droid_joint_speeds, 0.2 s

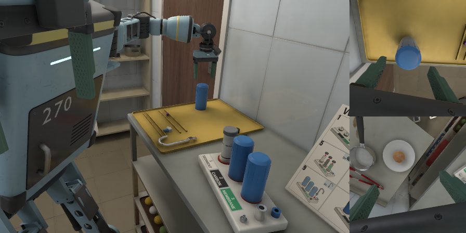R joints 15 134 30 119 140 -86 41, 320 -290 431, 0 0 -100, 0 100 0, 110. L joints 99 99 -85 82 -88 87 -74, 300 705 179, 1 0 -100, -84 -54 0, 76. Torso joints 474. Base. Camera 500 -466 536, -25 86 -44, 95 30 4

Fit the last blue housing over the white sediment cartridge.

[-0.01, 0.01, 0.00, 0.00, 0.00, 0.00, 0.00, 0.00, -0.08, -0.01, -0.10, -0.05, 0.04, -0.17, -0.05, 0.31, 0.000, 0.000, 0.000, 0.00]
